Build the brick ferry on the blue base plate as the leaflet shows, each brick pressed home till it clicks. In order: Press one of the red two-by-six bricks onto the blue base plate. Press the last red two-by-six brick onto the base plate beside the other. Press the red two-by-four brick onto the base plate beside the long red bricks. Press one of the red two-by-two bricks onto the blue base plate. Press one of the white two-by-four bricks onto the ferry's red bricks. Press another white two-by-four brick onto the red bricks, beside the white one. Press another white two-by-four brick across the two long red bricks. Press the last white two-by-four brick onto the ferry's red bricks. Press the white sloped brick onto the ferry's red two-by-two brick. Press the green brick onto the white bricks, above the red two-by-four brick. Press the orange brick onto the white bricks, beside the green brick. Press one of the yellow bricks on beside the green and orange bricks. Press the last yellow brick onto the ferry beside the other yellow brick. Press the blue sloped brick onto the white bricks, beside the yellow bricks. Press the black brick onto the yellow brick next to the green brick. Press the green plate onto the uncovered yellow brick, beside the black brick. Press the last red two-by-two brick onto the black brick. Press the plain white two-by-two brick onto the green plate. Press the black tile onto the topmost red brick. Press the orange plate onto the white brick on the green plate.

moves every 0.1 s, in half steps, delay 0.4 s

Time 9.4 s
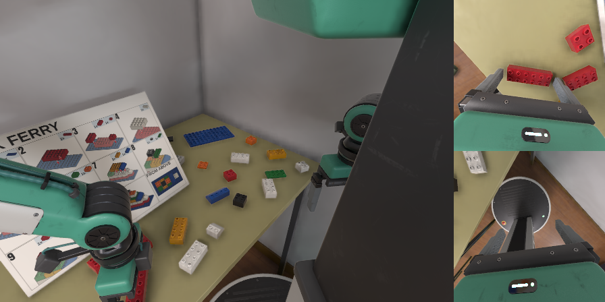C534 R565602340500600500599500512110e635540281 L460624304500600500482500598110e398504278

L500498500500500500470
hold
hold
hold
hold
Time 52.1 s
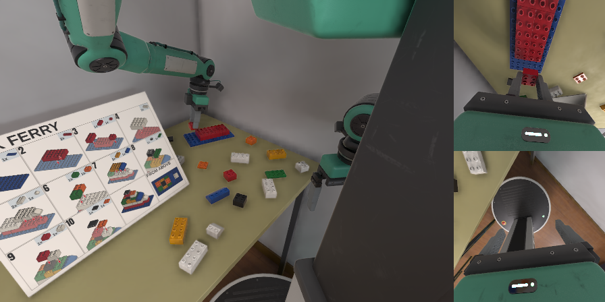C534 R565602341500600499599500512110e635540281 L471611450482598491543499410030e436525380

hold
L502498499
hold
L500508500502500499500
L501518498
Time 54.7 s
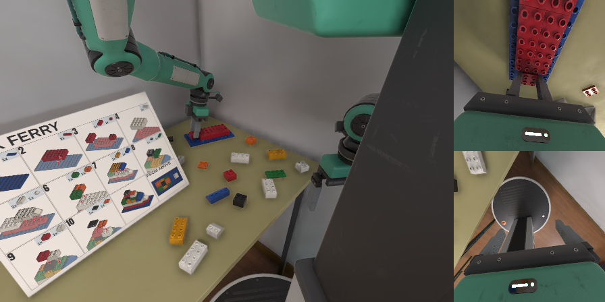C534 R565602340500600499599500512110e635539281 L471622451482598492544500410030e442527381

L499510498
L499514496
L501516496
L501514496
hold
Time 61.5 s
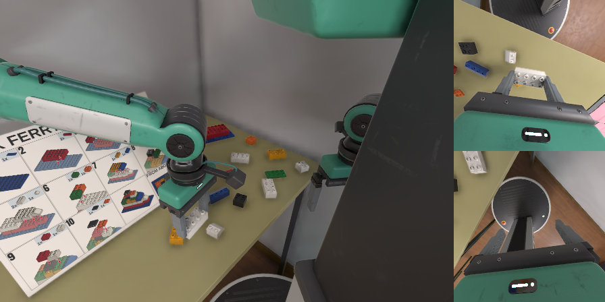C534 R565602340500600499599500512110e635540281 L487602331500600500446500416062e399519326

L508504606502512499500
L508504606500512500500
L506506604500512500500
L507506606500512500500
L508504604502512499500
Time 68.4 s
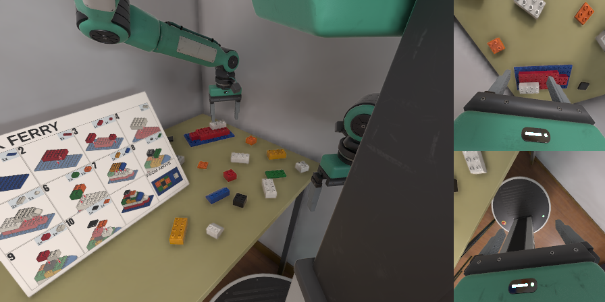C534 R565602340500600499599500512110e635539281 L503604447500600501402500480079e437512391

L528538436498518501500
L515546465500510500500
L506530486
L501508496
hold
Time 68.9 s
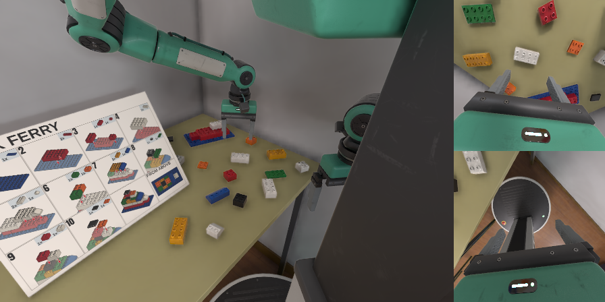C534 R565602340500600499599500512110e635540281 L514609421500600500400500510079e436517387

hold
L501516496
L499532496
L499536496
L499532498
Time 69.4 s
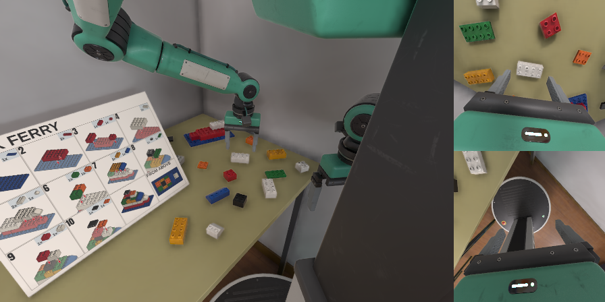C534 R565602341500600499599500512110e635540281 L516615416500600500401500514079e438520385

L499524498
L499514498
hold
hold
L500498500500500500468
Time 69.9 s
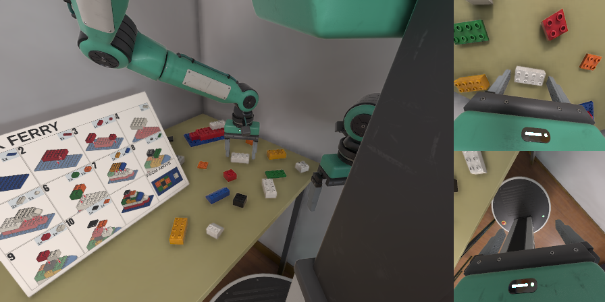C534 R565602341500600499599500512110e635540281 L516623416500600500401500514079e441523384

hold
hold
hold
hold
hold
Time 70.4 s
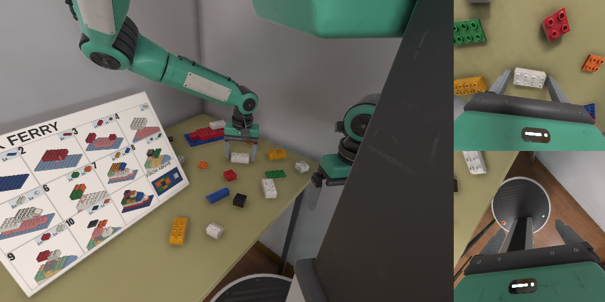C534 R565602340500600499599500512110e635540281 L516625416500600500401500514067e441524383

L501474498
L500448500500498500500
L497424505500488500500
L495414512500478500500
L483430538500474500500
L471458566500470500500
L465484582498468499500e502480516
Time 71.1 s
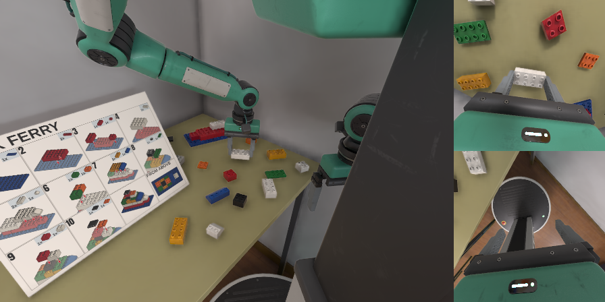C534 R565602341500600499599500512110e635540281 L516619416500600500401500513062e439522384

L460500588500470500500
L459504592502470499500
L461504590502468499500
L462500587501470502500
L467502584501474502500
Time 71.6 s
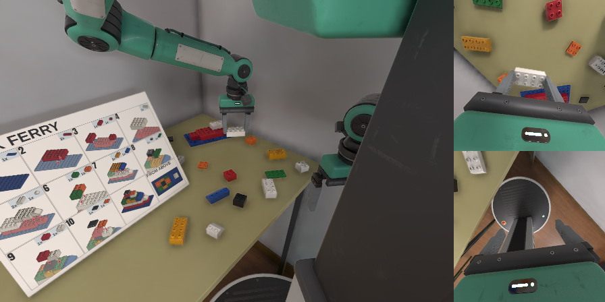C534 R565602340500600499599500512110e635539281 L510605430500600499401500487062e435515387

L479518558502482499500
L491532527502492499500
L498524507
hold
hold
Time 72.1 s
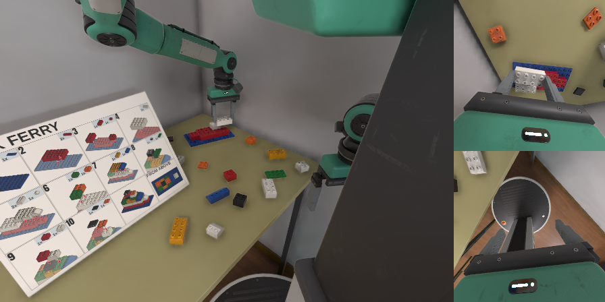C534 R565602340500600499599500512110e635539281 L500606455500600499408500460062e442514392

L499498498
hold
L501502498502500501500
L501508498
L499518498502500499500
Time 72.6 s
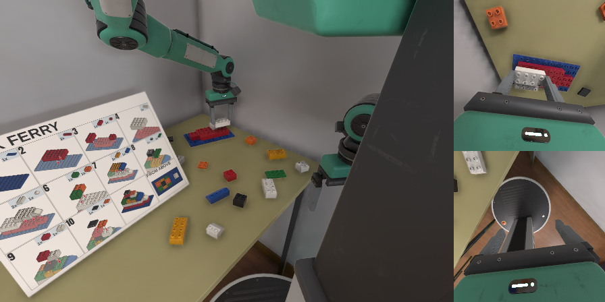C534 R565602340500600499599500512110e635539281 L498611459500600500410500457062e446516393

L500522500
L500518500
L501508502
hold
L499498498
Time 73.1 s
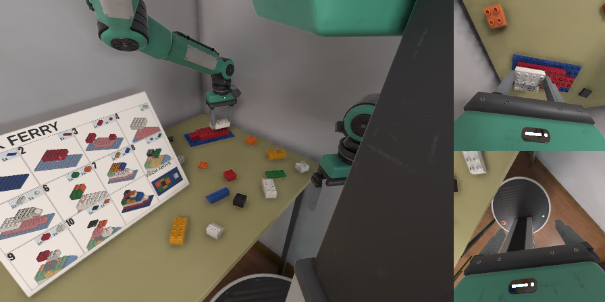C534 R565602340500600499599500512110e635539281 L498612459500600501410500457062e447517392

hold
hold
hold
L499500498
hold
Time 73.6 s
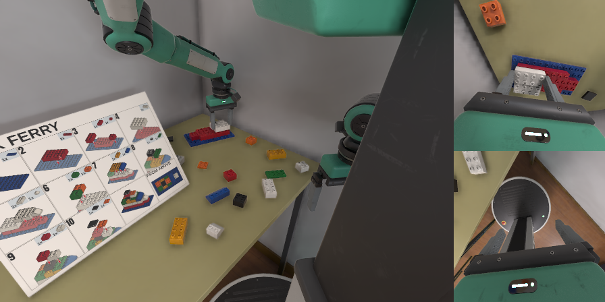C534 R565602341500600499599500512110e635539281 L498616459500600501410501457062e449518392

L499500498
L499500498
L499502498
L499510498
L501518496
L500524494
L500532492
hold
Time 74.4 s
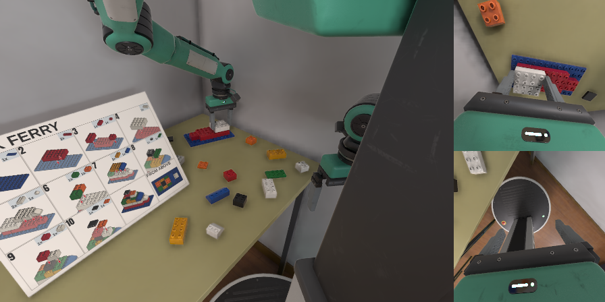C534 R565602340500600499599500512110e635539281 L498616459500600501410501457062e449518392

L498526492
hold
hold
L498512494
L499500498500500500512
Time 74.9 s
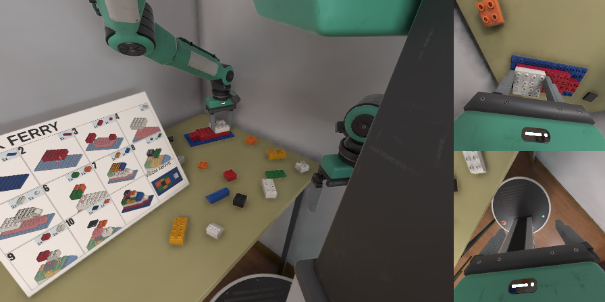C534 R565602340500600500599500512110e635539281 L498618459500600502410501457062e450519392

L499498498
hold
R501498496
L501492498
L501474496
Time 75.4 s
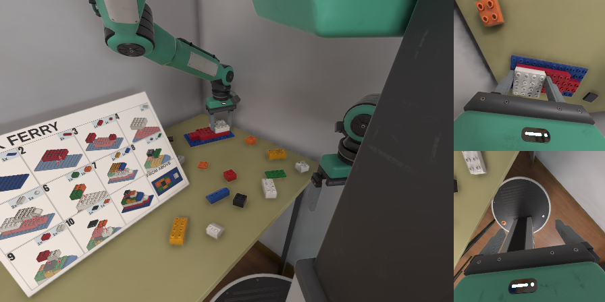C534 R565603341500600499599500512110e635540281 L498618460500600502410501457074e449519392

L502452493500498500505e473476507
L507430481500488500500e458470505
L516420467500476500500e454474498
L527434441500470500500
L536456421499468498500
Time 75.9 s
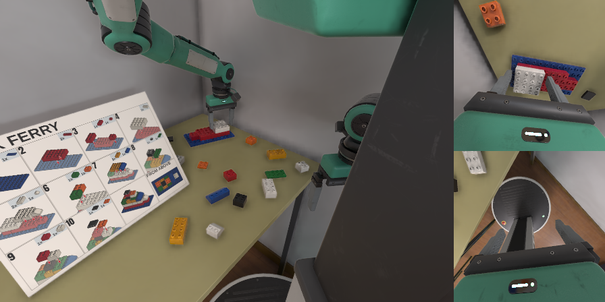C534 R565602340500600499599500512110e635539281 L498614459500600502410501457076e448518392

L542480412498466499500
L543492409498466501500
L545498407500466500500
L545500407500466500500
L544500405500466500500
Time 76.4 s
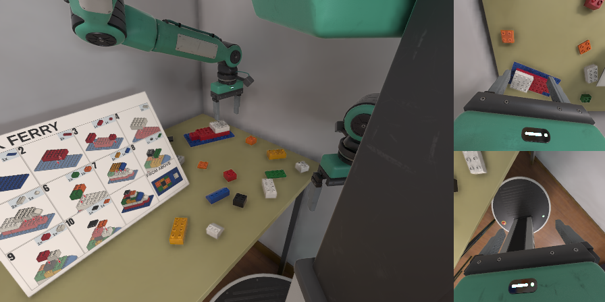C534 R565602340500600499599500512110e635539281 L505598445500600502423501436080e436513389

L543500407499466498500
L543500407498466499500e510532475
L543500407498466501500
L545500409500466500500
L545500409500466500500
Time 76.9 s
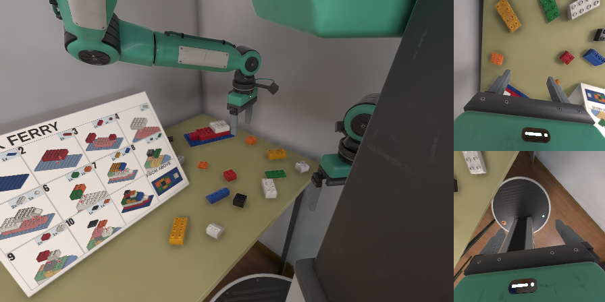C534 R565602340500600499599500512110e635539281 L517598419500600502448501415080e434521381

L543506409500466500500
L542520412500466500500
L535544424499466498500
L528564443499468498500
L516568467500478500500
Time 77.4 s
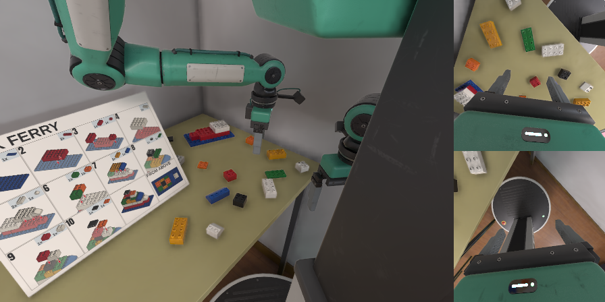C534 R565602340500600499599500512110e635540281 L529598394500600501479501402080e438532373

L506558484500490500500
L500532494
L499510498
L498500501500500500500
hold
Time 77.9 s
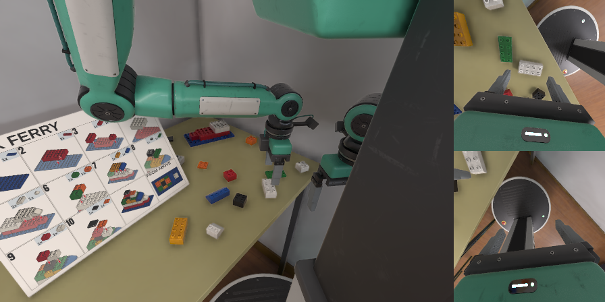C534 R565602340500600499599500512110e635540281 L536612378500600500506500400080e446544360

hold
hold
L501514498
L499530496
L499536496
L501532498
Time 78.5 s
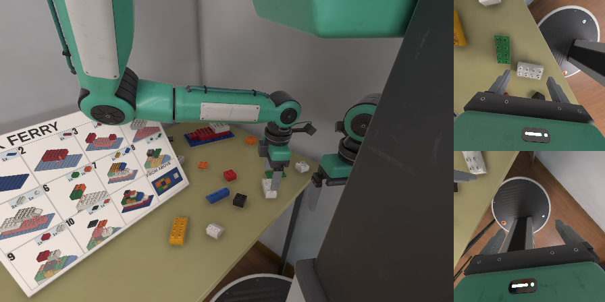C534 R565602341500600499599500512110e635540281 L536615378500600500506500400080e446545359

L501524498
L499514498
hold
L499500498
L499500498500500500468
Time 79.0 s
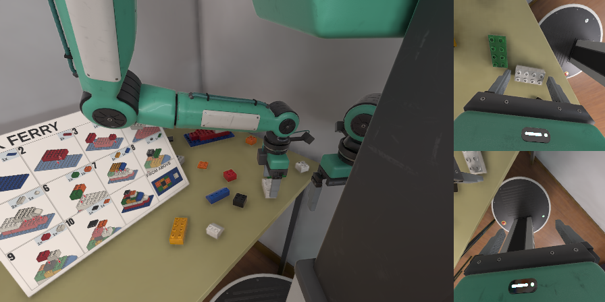C534 R565602340500600499599500512110e635540281 L536622378500600500506500400080e448546357

hold
hold
hold
hold
hold
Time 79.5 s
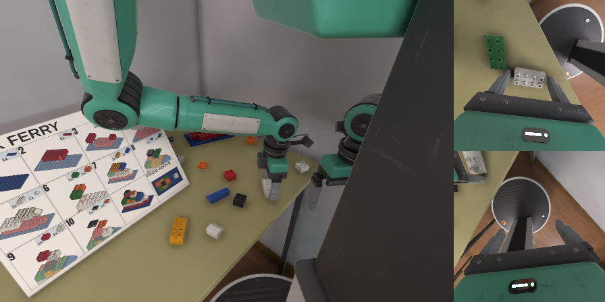C534 R565602340500600499599500512110e635540281 L536625378500600500506500400072e448546357

L500470500
L498440501e484486517
L495416505500496500500
L490404515500492500500
L476408534500490500500
L464422551500488500500
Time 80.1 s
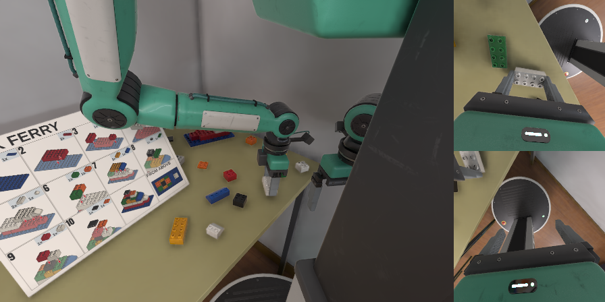C534 R565602341500600499599500512110e635540281 L536620378500600500506500400062e448546357

L453450571500488500500
L446478583500490500500
L441496587500490500500
L444502588500488500500
L443506586501488502500
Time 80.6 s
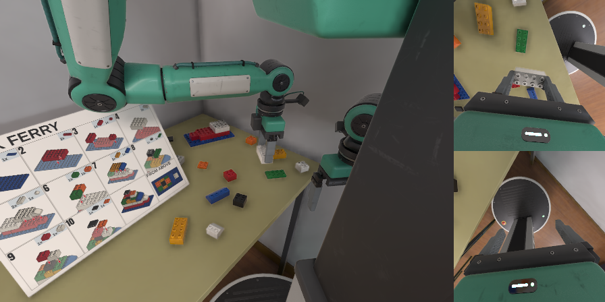C534 R565602340500600499599500512110e635540281 L530597387501600500515500401062e441540363

L444506588501488502500
L442504589502488499500
L442504589502490499500
L441506587500490500500e495476526
L443504586500488500500
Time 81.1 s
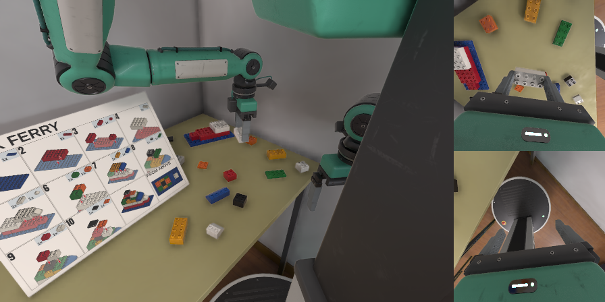C534 R565602341500600499599500512110e635540281 L514597412500600499525499403062e433533368

L444506588502488501500
L443510586502490501500
L446520583502490499500
L452532574500490500500
L466542551501492502500
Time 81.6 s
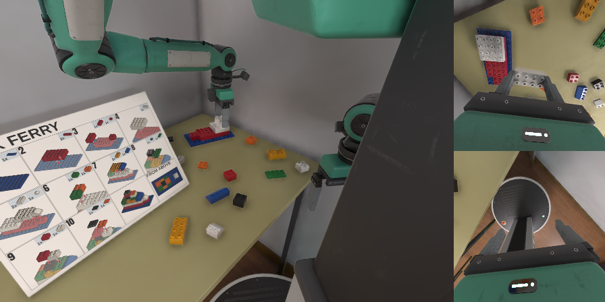C534 R565602341500600499599500512110e635540281 L498599438500600499536499407062e431527374

L486544523
L495528505
L499508498502500499500
hold
hold
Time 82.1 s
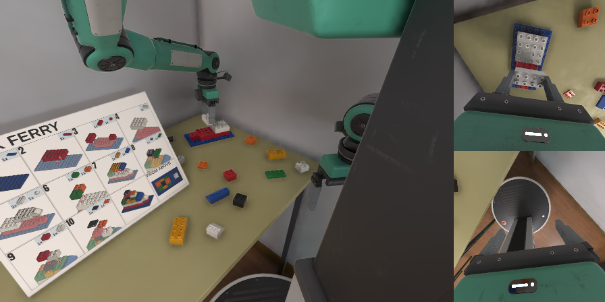C534 R565602341500600499599500512110e635540281 L485608457500600499543499410062e438525381

L500508500
L501516502
L502522501
L504524501
L504518501
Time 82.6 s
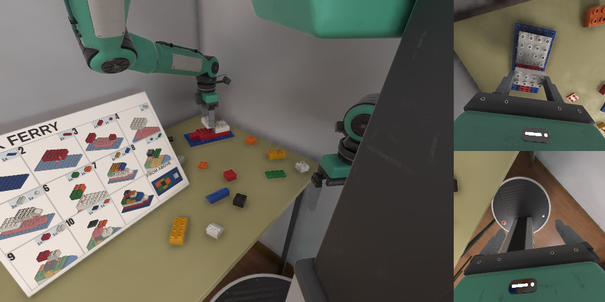C534 R565602340500600499599500512110e635540281 L485611457500600500543500410062e440526381

L502508499
hold
hold
hold
hold
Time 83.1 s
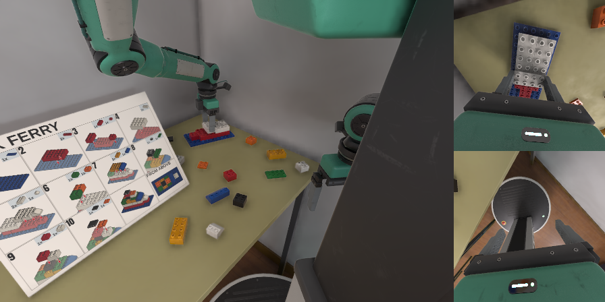C534 R565602341500600499599500512110e635540281 L486617458500600500543500410062e444527382

L500500500
hold
L501500498
L501500498
L499502498
L499508496
L501516496
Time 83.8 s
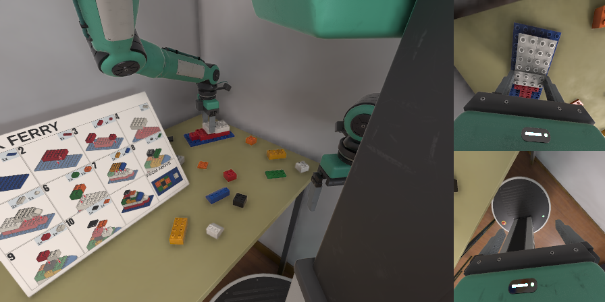C534 R565602341500600499599500512110e635540281 L486617458500600500543500410062e444527382

L500524494
L500530492
L500528492498500501500
L498526492
hold
hold
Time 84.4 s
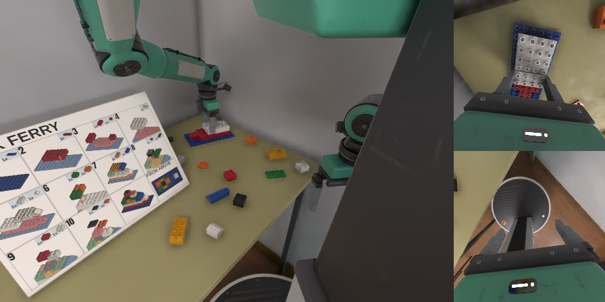C534 R565602340500600500599500512110e635539281 L486618458500600501543501410062e445528382

L498512494
L499502498498500501512
L499498498
hold
hold
hold
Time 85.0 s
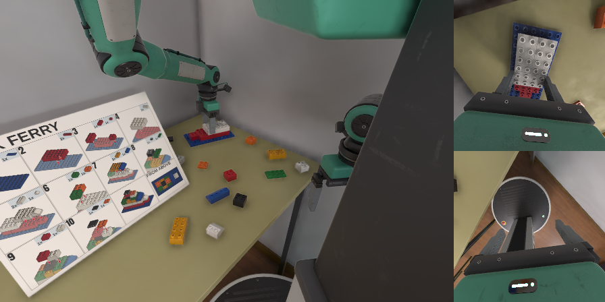C534 R565603340500600499599500512110e635540281 L486619458500600501543501410062e446528382

hold
hold
hold
hold
hold
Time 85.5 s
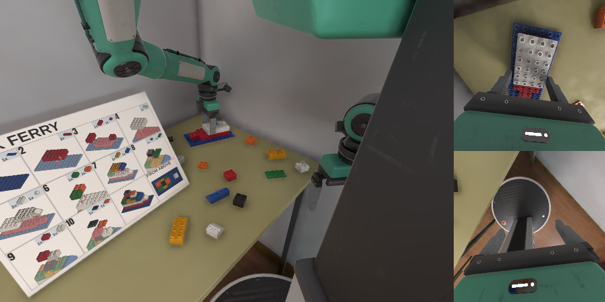C534 R565602341500600499599500512110e635540281 L486619458500600500543500410074e445528382

L501472498
L501450498e472482504
L499462498
L499488498
hold
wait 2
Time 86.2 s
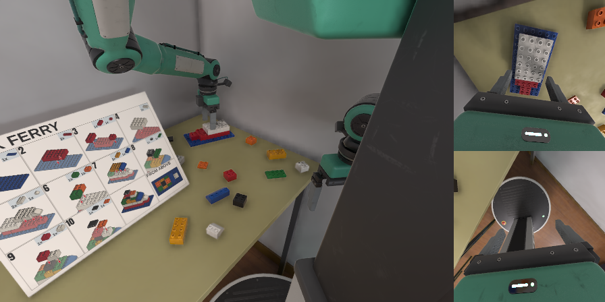C534 R565602340500600499599500512110e635540281 L486612458500600500543500410074e442526382

Le494480514
Le487460527
Le486452533
Le491454534
Le495452533
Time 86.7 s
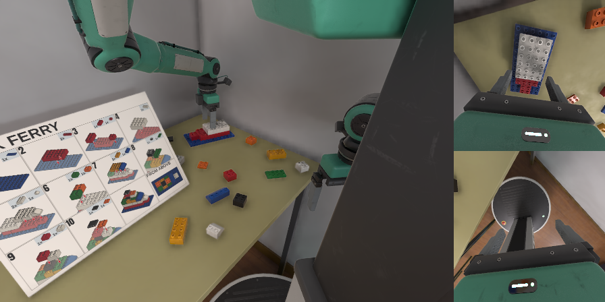C534 R565602341500600499599500512110e635540281 L486612458500600500543500410074e441525382

Le499452534
Le503452532
Le507454533
Le510452530
L501498498e517454531
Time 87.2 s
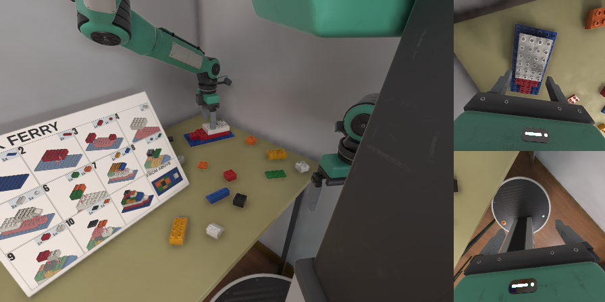C534 R565602341500600499599500512110e635539281 L486612458499600500543500410074e438513391

Le521454531
Le525456530
Le528458527
Le530462525
Le529468521
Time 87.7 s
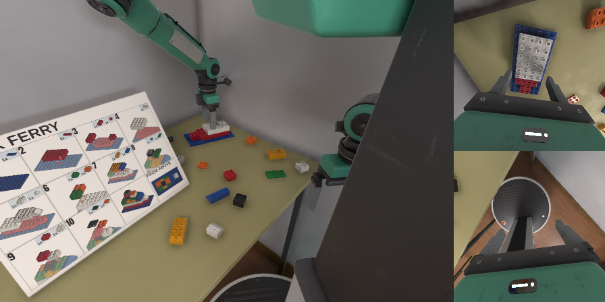C534 R565602340500600499599500512110e635539281 L486612458499600500543500410074e440500400

hold
hold
hold
L491482484
L483470469500506500505e453480488
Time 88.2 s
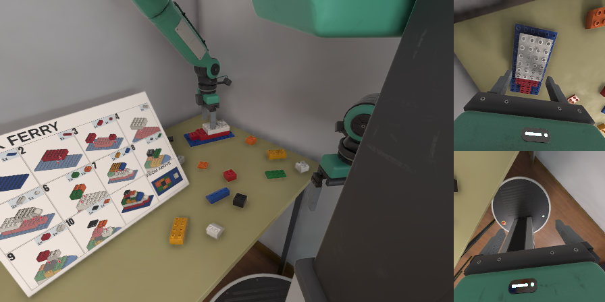C534 R565602341500600499599500512110e635539281 L486612458499600500543500410074e447489407

L477476461496526499500e439502473
L474490457492546500500e440526465
L474498459492554500500e451534464
L479502462492556500500e468522476
L482502464489558499500e485506490
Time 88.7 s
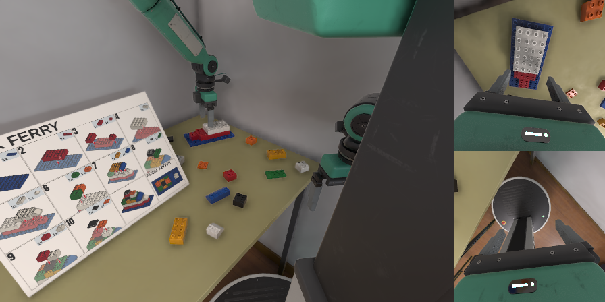C534 R565602341500600499599500512110e635539281 L483608454499600499539500408079e443485406

L482500466489558499500
L480500466489558497500
L480500464489558497500
L480500464490556494500
L480502464490556492500e488494495
